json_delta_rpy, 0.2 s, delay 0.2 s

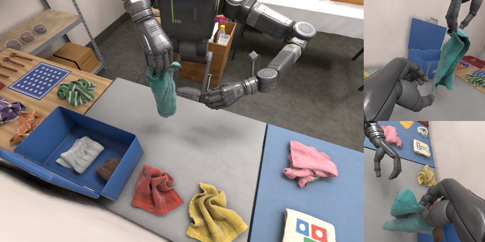R 548 35 1152, -4 -5 -100, 61 79 -7, 1, tips 15 42 122, 20 58 126, 5 58 126, -13 52 122, -28 54 109. L 501 190 1007, -13 -83 -54, -89 34 -31, 29, tips 15 -24 125, 21 -69 126, 4 -69 126, -13 -70 122, -28 -72 109. Base. Camera 969 207 1514, -53 -14 -84, -25 97 0

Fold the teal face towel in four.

{"right": {"position": {"x": 0.2, "y": 2.3, "z": 7.7}, "rotation": {"roll": 0.2, "pitch": -0.3, "yaw": -5.6}, "grip": 0.00}, "left": {"position": {"x": 1.9, "y": -1.7, "z": -5.4}, "rotation": {"roll": -1.7, "pitch": 2.6, "yaw": 1.8}}}
